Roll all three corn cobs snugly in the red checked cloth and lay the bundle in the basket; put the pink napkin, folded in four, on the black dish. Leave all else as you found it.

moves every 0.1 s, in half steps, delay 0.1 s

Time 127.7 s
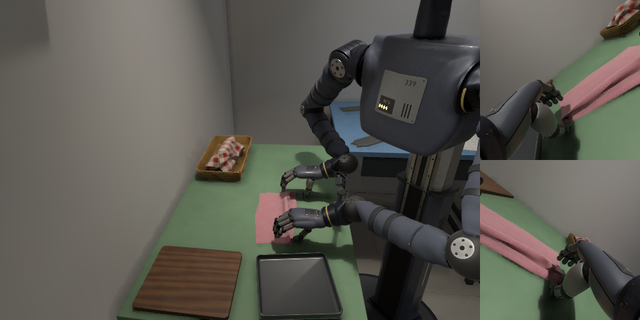C529 R535674500454588509413453518048t516516621i521579625m504579626r487580622l473582610e564618566 L524673444454588510586547482046t516482623i521421626m504421625r487420622l473418609e602621364

Rt499490501 Lt499513501e571548529
Le570546533
Lt499514501e568542539
Le567538545
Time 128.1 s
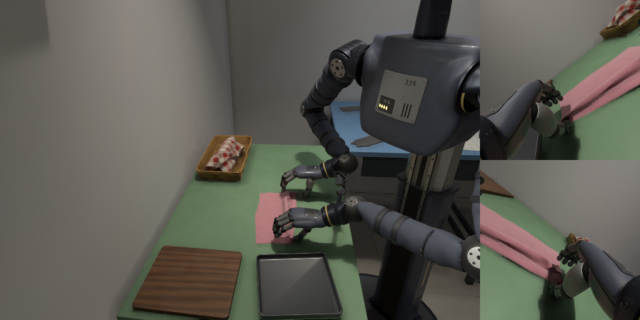C529 R536674500454588509413453518047t516517621i521579625m504579626r487580622l473582610e564618566 L524673444454588510587547482046t515482624i521421626m504421625r487420622l473418609e616631371

Rt498490501 Lt498515500e565536550
Rt498491501 Le562532554
Lt498515500e558528558
Lt499516500e555524561
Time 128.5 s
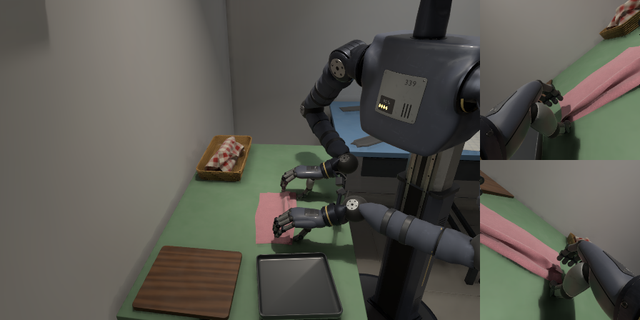C529 R536674500454588509413453518047t516517621i521579625m504579626r487580622l473582610e564618566 L524673444454588510587547482047t515483624i521421626m504421625r487420622l473418609e625636379

Rt499491501 Le551522563
Rt499492501 Le547518564
Lt499516500e543514564
Rt499492501 Le539510564
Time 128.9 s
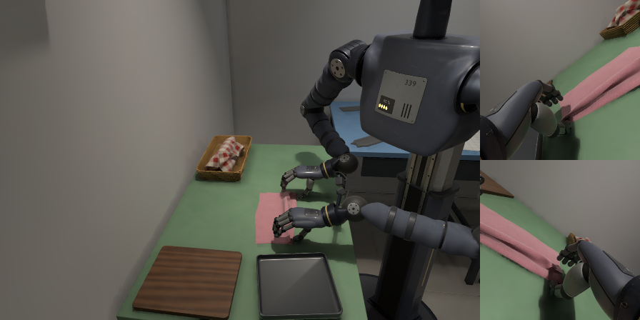C529 R536674500454589509413453518047t516517621i521579625m504579626r487580622l473582610e564618566 L524673444454588510586547482047t515483624i521421626m504421625r487420622l473418609e635640391

R504492502502498500500t499493501e511496505 L508500495498502498500e528504537
R512470499504494500500e526490515 L516476494498506498500e516498494
R504458496504484498500t499498501e521476528 L516462498494516499500e489492451
R485462491505472493500t500502502e486456536 L511460511492528497500t500496501e458484422
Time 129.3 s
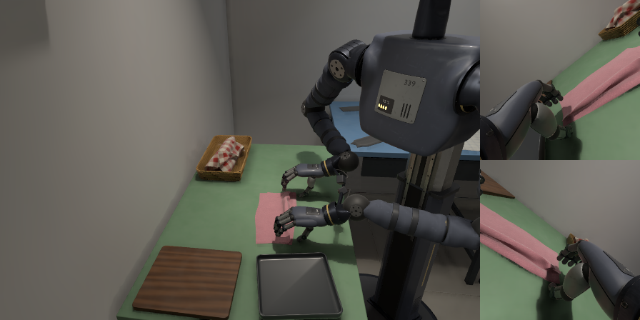C529 R537671500455589509413454516053t515511622i521579625m504579626r487580622l473582610e567617568 L525671444455589510587546480059t514495624i521421626m504421625r487420622l473418609e640641398

R463474490509460489500t500503502 L504474522489540493500t501489501
R445488490509450485500 L497488528487550489500t501489501
R436494488508446483500 L495494531485554488500t501493500
R436494488510446483500 L495494531485556490500
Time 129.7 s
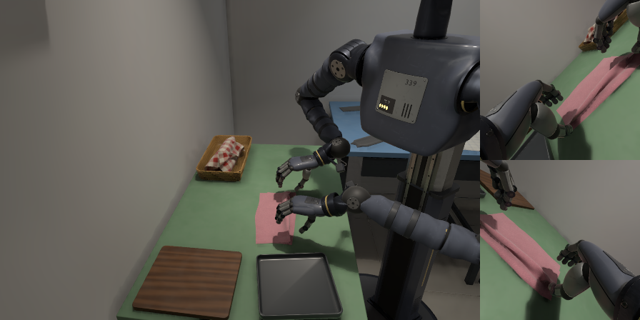C529 R530665498460592502409461487051t515514624i521579625m504579626r488580622l473582609e557604576 L527665448462592514579540453053t515489625i521421626m504421625r487420622l473418609e626636379

R438492488510446485500 L499494530485556490500
R438492488509446485500 L499494530485556488500
R438494488510446483500 L497494532485556488500
R436494488510446483500 L496492535485554490500e394430501
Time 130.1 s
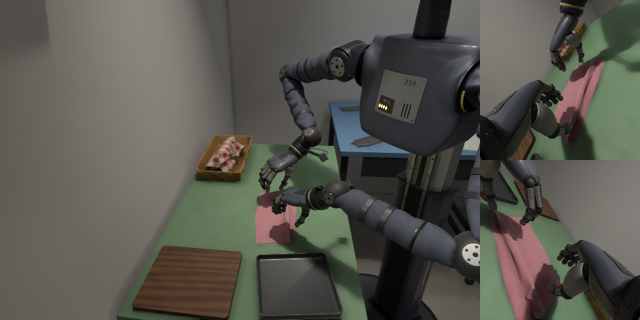C529 R517664495472596496418474448050t515514624i521579625m504579626r488580622l473582609e542583580 L527664455476596515555526420050t515486625i521421626m504421625r487420622l473418609e601622366

R444496486509450485500 L498494534487550489500e412444519
R458498482507458487500 L499496532489544491500
R468498481505464487500 L499498530489538493500
R477500474505464489500 L501500532489536493500
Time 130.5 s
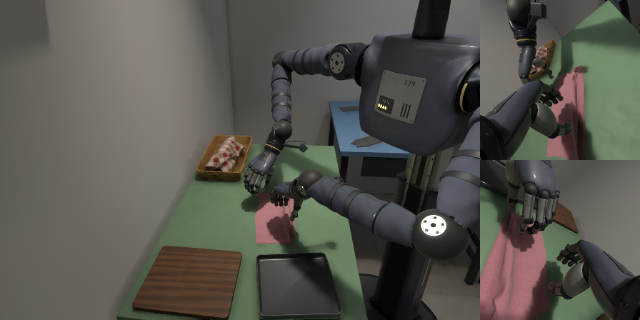C529 R506663491485599496441488420050t515514624i521579625m504579626r488580622l473582609e537573579 L527663461489599511523513404050t515486625i521421626m504421625r487420622l473418609e581609368

R484504465505464489500 L502504536489536493500
R490506463507464489500 L500508540489536493500
R494506462507466491500 L500508538491534493500
R496508464505468491500 L502506536491532493500e474500563
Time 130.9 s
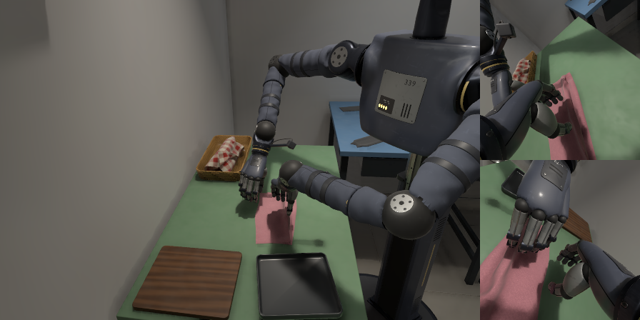C529 R502664484495600498467497406050t515514624i521579625m504579626r488580622l473582609e530578573 L527664470497600504493504400050t515486625i521421626m504421625r487420622l473418609e569605383

R500504476503476494500 L502504524494522497500
R501500490502490496500 L503502512
hold
L502500500500500500500
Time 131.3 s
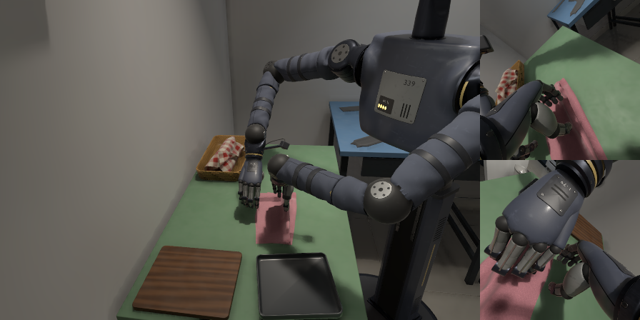C529 R502665480500600500480500402050t515514624i521579625m504579626r488580622l473582609e527580571 L527665474500600501480501402050t515486625i521421626m504421625r487420622l473418609e567605389

hold
R500500500
hold
L500498498
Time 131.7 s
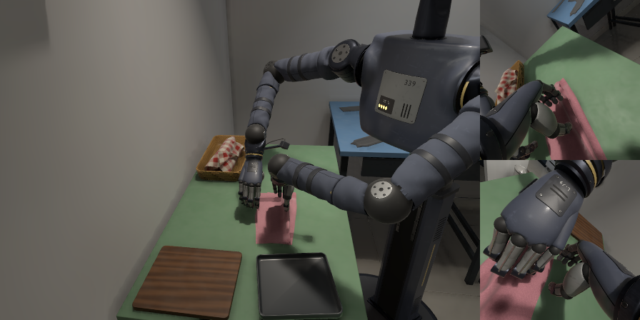C529 R502665479500600500480500402050t515514624i521579625m504579626r488580622l473582609e527580571 L527665474500600501480501402050t515486625i521421626m504421625r487420622l473418609e567605389

hold
hold
R504502500 L502502500
R518510496500498500500 L510510499500498500500
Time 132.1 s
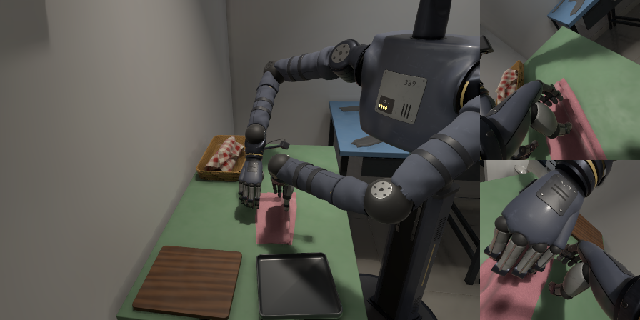C529 R502665479500600500480500402050t515514624i521579625m504579626r488580622l473582609e527580571 L527665474500600501480501402050t515486625i521421626m504421625r487420622l473418609e567605389

R531520493500496500500 L518520500
R528532495 L516532498
R514540497 L510542499
R504538500 L504540500
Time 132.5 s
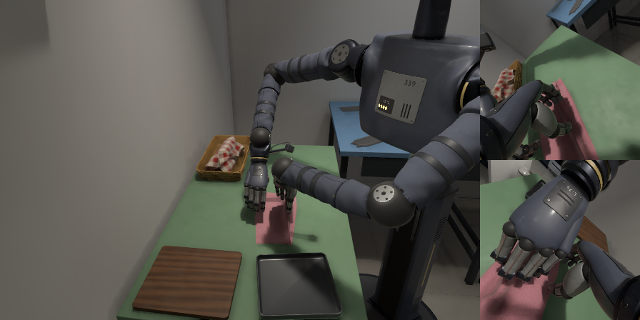C529 R507669479500600500481500402050t515514624i521579625m504579626r488580622l473582609e528583570 L530669474500600501481501402050t515486625i521421626m504421625r487420622l473418609e569607388

R500530500 L500530500
R500524500 L498522500
R500518500 L500516500
R500510502m500501500 L500510500
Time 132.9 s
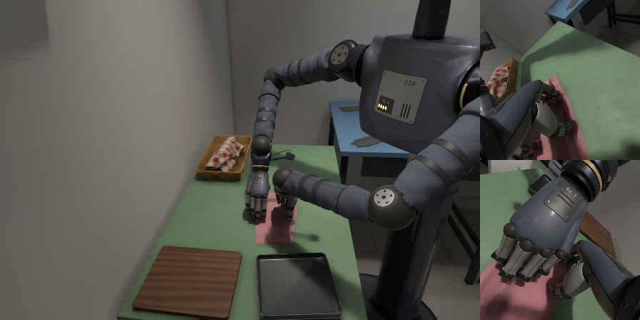C529 R507676478500600500481500402050t515514624i521579625m504578625r488580622l473582609e528587568 L530676474500600501481501402050t516486625i521421626m504421625r487420622l473418609e570611390

R500510502500500500500 L500510498
Rm500502500 L500508498500500498500t500498500
hold
Rt501501501
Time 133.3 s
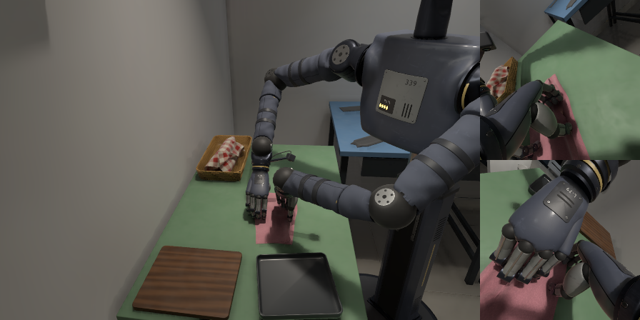C529 R507676478499600499481499402050t514514624i521579625m504579625r488580622l473582609e528587568 L531676474500600500481500402051t515487624i521421626m504421625r487420622l473418609e570611391

R500510504t501504500i500496500m500497500r500495500l500497500 Lt500495500i500504500m500504501r500504500l500504500
R501510506t501505500i500495500m500496500 L500508502i500505500r500505500l500505500
R501510510m500495500r500494500l500497500 L501508506i500505500m500505500r500505500
R501508512t500505500i500496500m500496500r500494500l499497500 L501508508t500495500i500506500m500506500r500505500l500505500
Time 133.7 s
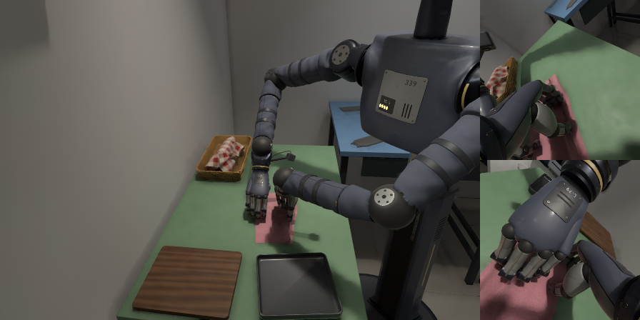C529 R507676478499600499481499402046t515515624i521576625m504576625r488576622l473579609e528587568 L531676475500600500481500402046t515485624i521425626m504424626r487424622l473422609e570611391

R501508512i500496500m500496500r500494500l499496500 L501508508i500506500m500505500r500505500l500505500
R501508512t500503500i500496500m500496500r500494500 L501508508i500505500m500505500r500505500l500505500
R501508512t500503500i500496500m500496500r500494500l500496500 L501508506t501495500i500506500m500505500r500505500l500505500
R501508512t500503500i500496500m500496500r500494500l500495500 L501508508t501494500i500506500m500505500r500505500l500505500
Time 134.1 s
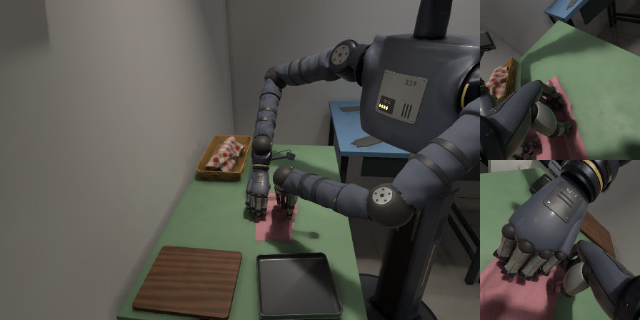C529 R508676480499600499481499402035t515522624i521572625m504571625r488569622l472575609e528586569 L531676476500600500481500402038t514484624i521431626m504431625r487430622l473428609e570611392

R503508512i500496500m500496500r500494500 L503508508t501494500i500506500m500505500r500505500l500505500
R503508514t500502501i500496500m500496500r500494500l500495500 L503508508t501494500i500506500m500505500r500505500l500505500
R501508514i500496500m500496500r500494500l500495500 L503508508t501493500i500506500m500505500r500505500l500505500
R501508514t500502501i500496500m500496500r500494500l500494500 L503508508t501493500i500506500m500505500r500506500l500505500
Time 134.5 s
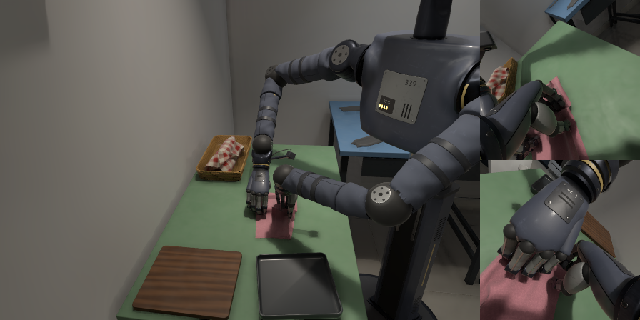C529 R508676482499600499481499402025t515527624i521568625m504566625r488561622l472569609e529585570 L531676478500600500481500402027t514480625i521438626m504437625r487436622l473434609e570611394

R501508512t500502500i500496500m500496500r500494499l500494500 L503508508t501493500i500506500m500505500r500506500l500505500
R501510510t500502500i500496500m500496500r500494499l500494500 Lt501492500i500506500m500505500r500506500l500505500e511514509
Rt500502500i500496500m500496500r500494500l500494500 Lt500492500i500506500m500505500r500506500l500505500
R501508506t500502501i500496500m500496500r500495500l500494500 Lt500496499i500507499m500505500r500506500l500505500
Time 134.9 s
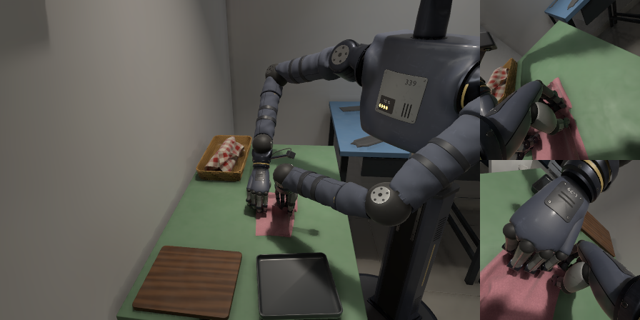C529 R508676483499600499481498402016t515531623i521564625m504561625r487554621l472562610e529584571 L531676479500600500481500402016t514475625i521445626m504443626r487443622l472440609e570612395

Ri500496500m500496500r500495500l500494500 L500508500i500507498m500506500r500506500l500505500
R500506504500500500500t500503500i500496500m500496500r500496500l500494500 L500508500502500498500m500506499r500506500l500505500
Rt500504500i500496500m500496500l500494500 Li499504499m500506500r500505499l500505500
Rt500504500i500496500m500496500l501494500 L500506498502500500500t501494499i499500500m500501499l500505500
